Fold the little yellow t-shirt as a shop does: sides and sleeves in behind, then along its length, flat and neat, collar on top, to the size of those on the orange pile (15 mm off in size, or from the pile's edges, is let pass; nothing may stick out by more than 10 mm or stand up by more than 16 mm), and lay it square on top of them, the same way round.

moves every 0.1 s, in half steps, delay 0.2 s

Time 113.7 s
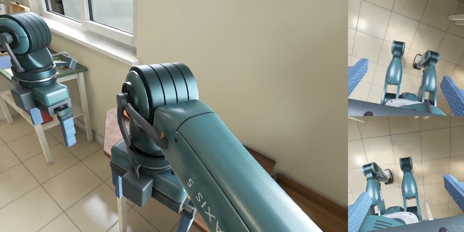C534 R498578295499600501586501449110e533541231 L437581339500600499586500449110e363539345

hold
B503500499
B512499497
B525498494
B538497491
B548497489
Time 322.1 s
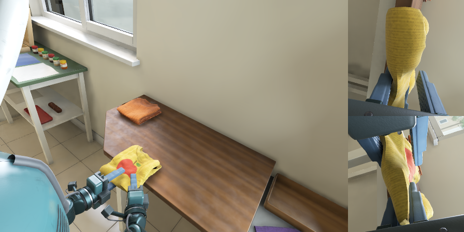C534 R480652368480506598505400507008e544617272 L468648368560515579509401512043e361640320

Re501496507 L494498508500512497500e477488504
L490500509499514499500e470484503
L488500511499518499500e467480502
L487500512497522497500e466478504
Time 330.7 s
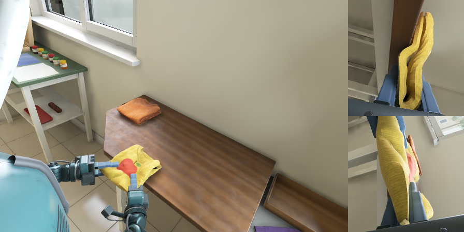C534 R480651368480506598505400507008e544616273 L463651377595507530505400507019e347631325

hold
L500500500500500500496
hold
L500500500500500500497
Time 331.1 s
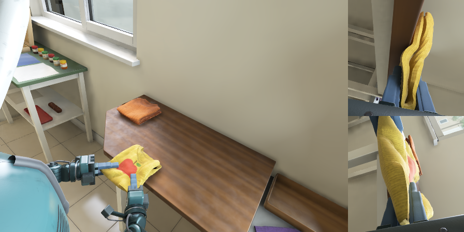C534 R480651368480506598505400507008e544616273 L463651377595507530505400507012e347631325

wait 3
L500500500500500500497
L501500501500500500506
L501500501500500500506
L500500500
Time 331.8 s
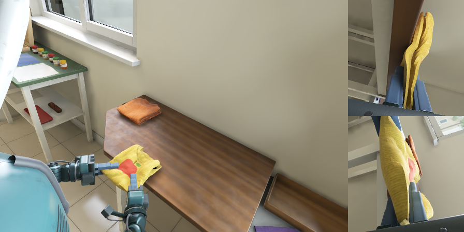C534 R480651368480506598505400507008e544616273 L463651377595507530505400507009e347631325

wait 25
R500494500 L500494500499500501500
R500490500499502501500 L500488500
R501484501497502503500 L501482501497500503500
R501482501496500504500 L503480503494500503500
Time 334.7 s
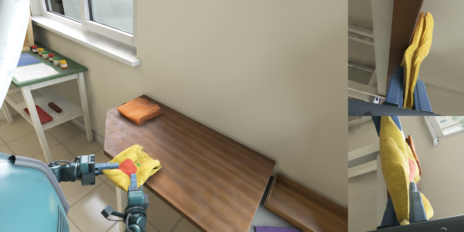C534 R480651368480506598505400507008e544616273 L463650377595508530506400507009e346630326

R503478503496500504500 L501476504494500503500
R503476503494500505500 L501476504494502505500
R503472503491500505500 L503472506493500507500
R504470504490498506500 L505468506490500506500
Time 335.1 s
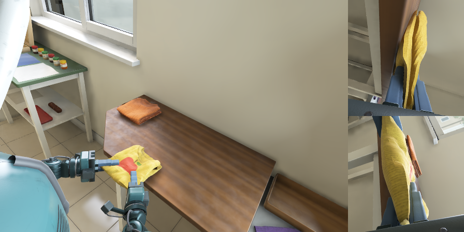C534 R480647369481508598508401510008e546613273 L463646378595511529508401511009e343625334

R507468507487498509500 L508462509488500508500e491450567
R511464512485500510500 L510458515485500510500e496442576
R513462515484500512500 L513458518484500512500e502436581
R513460518482500513500 L514456519482500513500e508432581
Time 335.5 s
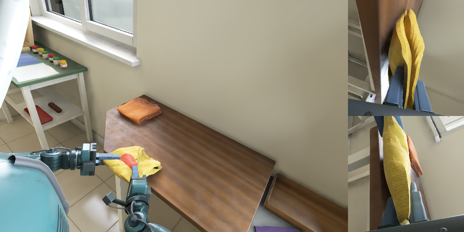C534 R481640370479515597514403518008e549607275 L464639379594518528513403519009e341614348

R514460519479500513500 L517454522482502513500e514430576
R516460521479498513500 L518454524481502514500e520430571
R517462525479498513500 L520456525479500513500e525434564
R518464527481500514500 L520456528479500513500e525444552
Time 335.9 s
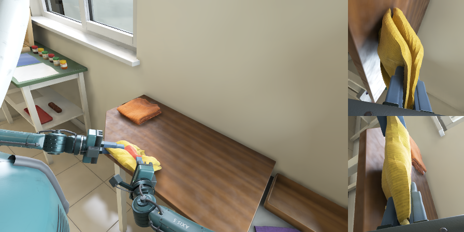C534 R484632374478526594523408531008e553594278 L467630384592531524523408530009e344600364

R518464527482500513500 L521456530482500513500e526458541
R518466524482500510500 L520458525484500512500
R517468522482500510500 L520462522484500509500
R516472521485500510500 L517466522485500508500
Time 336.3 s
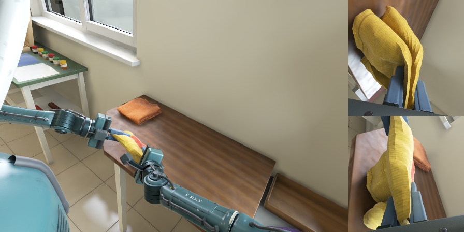C534 R488624380475535590532415542008e555581282 L471622389588543520532415542009e349591373

R516474521488500508500 L516470521488500508500
R513478518490500506500 L514472519488500508500
R512480516490500506500 L515476516490500506500
R511486512491500505500 L510480515493500504500
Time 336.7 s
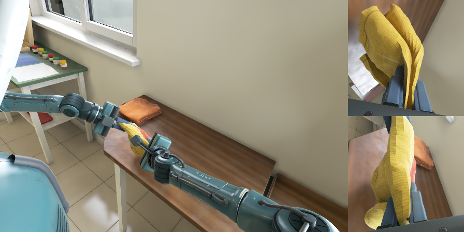C534 R492617384472542587537422550008e554569284 L475616394585551515538422550009e354590377

R507490507 L507488507
L501496501499500501500
hold
L500500500
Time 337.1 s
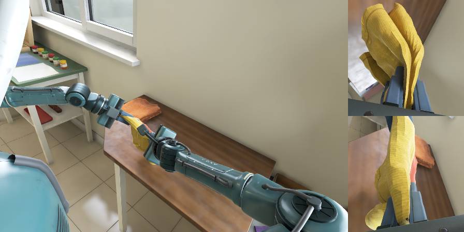C534 R493614386471545585540425553008e553564285 L477612396583554513540425553009e357590379

hold
hold
hold
hold
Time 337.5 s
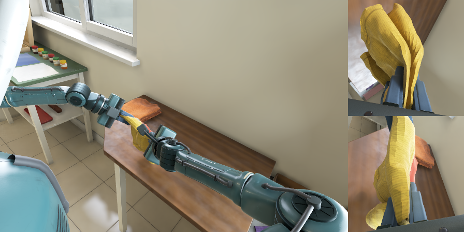C534 R493614386471545585540425553008e553564285 L477612396583554513540426553009e357590379

hold
hold
hold
hold
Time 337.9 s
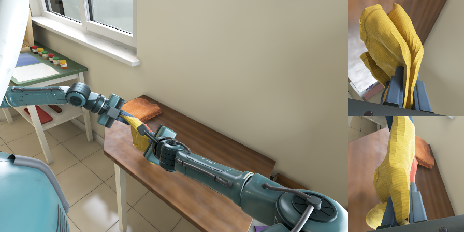C534 R493614386471544585540425553008e553564285 L477612396583554513540425553009e357590379

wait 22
R501500501
R505500506503500497500 L503502506503500497500
R511502512507498496500 L508502512509498495500
R513502518512498492500 L512504516512498492500
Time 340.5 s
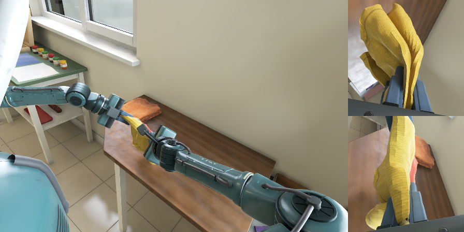C534 R493614386471544585540425553008e553565285 L477612396583554513540425553009e357590379

R516504521515500490500 L514506519515500490500
R517504522519500488500 L514508522518500487500
R518506524521500487500 L516508524519500486500
R518504527522500486500 L517508525521500484500
